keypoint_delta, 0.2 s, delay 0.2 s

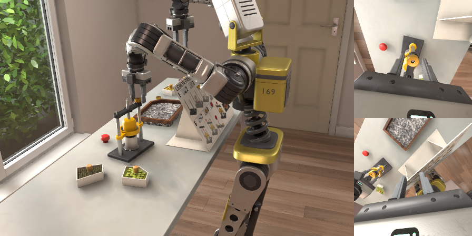R 6 370 1615, 0 100 1, 81 0 59, 35. L -174 546 1459, 0 100 0, 85 0 -53, 43. Base. Camera 1633, -1 40 92, 100 3 0

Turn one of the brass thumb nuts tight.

R500500500 L501500500507500517492500483 B500500500
